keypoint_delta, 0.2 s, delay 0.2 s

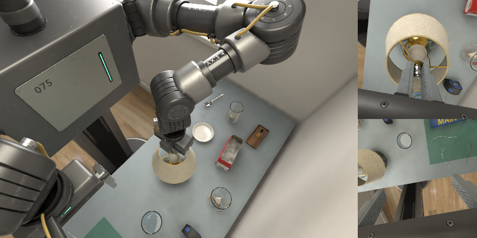R -170 401 41, 0 100 0, -63 0 -78, 110. L -10 604 243, 0 100 0, 80 0 -59, 13. Base. Camera 840, 1 86 51, 100 -1 0

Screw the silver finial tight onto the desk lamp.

R500500500 L501500499470500491529500509 B500500500
